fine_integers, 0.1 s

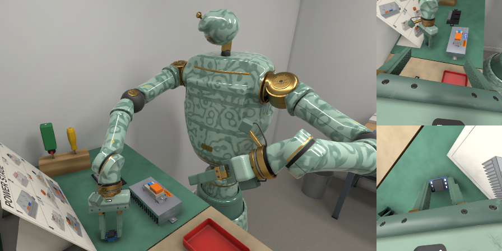R 625 2 23, 22 27 -94, 76 -64 -1, 35. L 483 235 265, 20 -82 -54, -94 -1 -33, 110. Base. Camera 853 474 572, -71 -59 -38, -65 76 4
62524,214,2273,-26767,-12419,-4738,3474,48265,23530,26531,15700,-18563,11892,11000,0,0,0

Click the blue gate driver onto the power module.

62074,86,5278,-26509,-12859,-4687,2575,48244,23523,26545,15700,-18567,11894,11000,2,-5,2
